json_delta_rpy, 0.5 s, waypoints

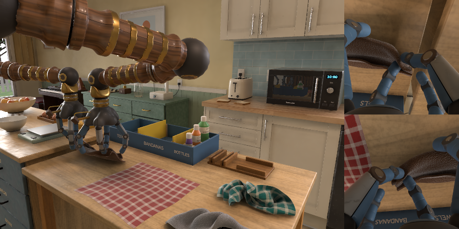R 507 38 75, 0 0 -100, 78 63 0, 3, tips 0 -6 177, 85 0 179, 0 17 178, -69 0 179. L 506 251 74, 0 0 -100, -80 61 0, 4, tips 0 10 177, 85 0 179, 0 -14 176, -59 1 179. Base. Camera -69 -758 437, 77 60 -23, 62 -79 0

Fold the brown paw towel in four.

{"right": {"position": {"x": 6.7, "y": -2.3, "z": 50.2}, "rotation": {"roll": 0.0, "pitch": 0.1, "yaw": 0.0}, "grip": 0.00, "thumb": {"thumb_x": 0.0, "thumb_y": 10.9, "thumb_z": -7.0}, "index": {"index_x": 0.4, "index_y": 0.0, "index_z": 0.0}, "middle": {"middle_x": -0.2, "middle_y": -13.8, "middle_z": -7.8}, "ring": {"ring_x": -0.9, "ring_y": 0.0, "ring_z": -0.1}}, "left": {"position": {"x": 6.6, "y": 0.4, "z": 49.6}, "rotation": {"roll": 0.0, "pitch": 0.1, "yaw": 0.0}, "grip": 0.00, "thumb": {"thumb_x": 0.0, "thumb_y": -7.8, "thumb_z": -3.9}, "index": {"index_x": 0.4, "index_y": 0.0, "index_z": 0.0}, "middle": {"middle_x": -0.1, "middle_y": 12.7, "middle_z": -7.2}, "ring": {"ring_x": -0.1, "ring_y": 0.5, "ring_z": -0.5}}, "base": {"forward": 0.0, "left": -0.1, "turn_left": 0.0}}
